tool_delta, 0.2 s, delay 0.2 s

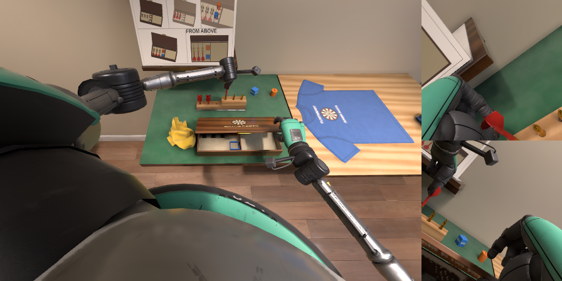R 249 480 338, -1 78 63, -1 -63 78, 15, tips 15 25 125, 15 68 125, 6 43 74, -10 40 66, -21 39 60. L 80 497 595, 4 99 15, 0 15 -99, 0, tips 11 -42 122, 17 -54 126, 6 -45 63, -10 -43 56, -22 -42 51. Base. Head 24 59. Camera 637, 0 86 51, 100 0 0

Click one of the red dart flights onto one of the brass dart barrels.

R499502504501500500499t500502499i500500500m500500500r500500500l501500500 L495504522497498500500t507476489i505528486m500500500r500500500l500500500 B500500500 E500500
